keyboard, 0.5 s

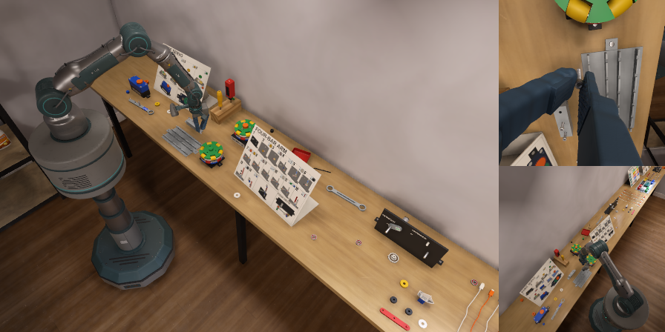R -287 1293 1350, -1 100 0, -93 -1 -38, 8. Base. Camera 2235, -1 77 64, 100 1 0

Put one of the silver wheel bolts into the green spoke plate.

> d32 r13 s99 k1 q18 j1 x8
